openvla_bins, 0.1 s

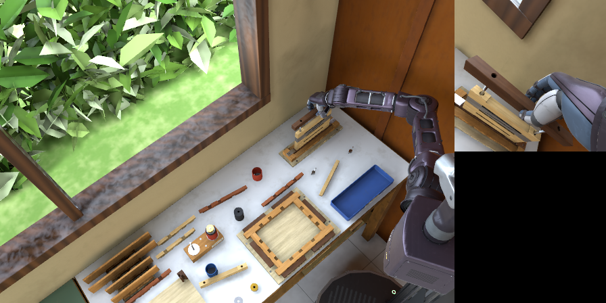R 348 -160 1664, 8 50 86, -62 -65 44, 15, tips 13 25 104, 20 53 105, 6 53 105, -8 34 49, -18 34 44. Base. Camera 2397, -10 -52 -85

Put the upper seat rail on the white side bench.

128 128 128 128 128 128 3 128 128 128 128 128 128 128 128 128 128 128 128 128 128 128 128 128 128
